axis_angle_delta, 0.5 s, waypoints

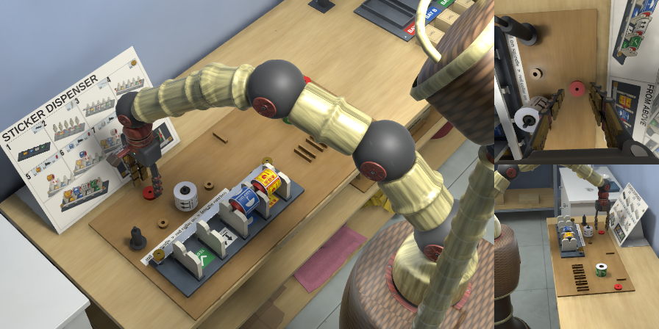R 748 132 57, -1 0 -100, 99 -11 -1, 54. Base. Camera -102 821 1492, 38 -49 -79, -80 -60 -1

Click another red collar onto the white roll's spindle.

position: 0.0 0.0 -0.7; rotation: 0.15 -0.99 0.05 0.3
